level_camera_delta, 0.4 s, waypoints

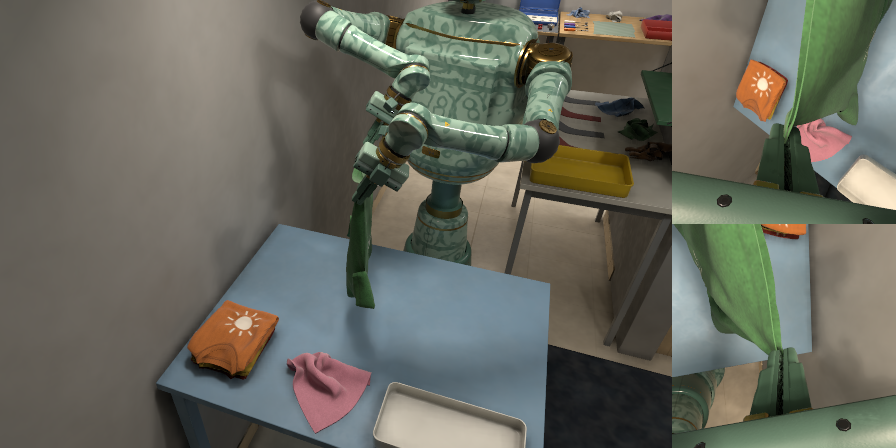R 78 617 1188, -51 86 -6, -85 -50 14, 2. L 42 619 925, -49 87 9, 86 50 -12, 3. Base. Camera 1072, -1 60 80, 100 2 0

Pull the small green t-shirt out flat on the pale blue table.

R497503509497515493503 L460503518498516493503 B500500500
